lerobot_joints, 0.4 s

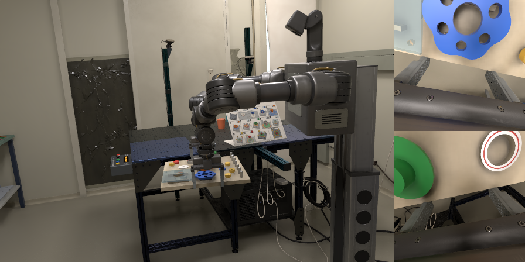R joints 91 29 -111 92 -71 0 58, 544 -244 96, 0 -2 -100, 100 8 -1, 101. L joints 93 14 -113 95 -69 1 -95, 514 125 95, 0 2 -100, -100 -8 0, 102. Torso joints 782. Base. Camera 482 1340 574, 5 -98 -20, -100 -4 -7
{"right_j1.pos": 91.4, "right_j2.pos": 28.7, "right_j3.pos": -111.2, "right_j4.pos": 91.9, "right_j5.pos": -70.7, "right_j6.pos": 0.0, "right_j7.pos": 58.4, "right_grip.pos": 92, "left_j1.pos": 92.6, "left_j2.pos": 14.0, "left_j3.pos": -113.2, "left_j4.pos": 94.6, "left_j5.pos": -68.5, "left_j6.pos": 0.6, "left_j7.pos": -95.1, "left_grip.pos": 92, "t1.pos": 781.5, "forward.pos": 0.0, "left.pos": 0.0, "turn_left.pos": 0.0}

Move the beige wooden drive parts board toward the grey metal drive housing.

{"right_j1.pos": 91.5, "right_j2.pos": 28.6, "right_j3.pos": -109.7, "right_j4.pos": 93.1, "right_j5.pos": -69.4, "right_j6.pos": 0.9, "right_j7.pos": 59.5, "right_grip.pos": 92, "left_j1.pos": 92.7, "left_j2.pos": 13.9, "left_j3.pos": -111.6, "left_j4.pos": 95.4, "left_j5.pos": -66.8, "left_j6.pos": 0.3, "left_j7.pos": -93.7, "left_grip.pos": 92, "t1.pos": 782.3, "forward.pos": 2.5, "left.pos": 0.0, "turn_left.pos": 0.6}
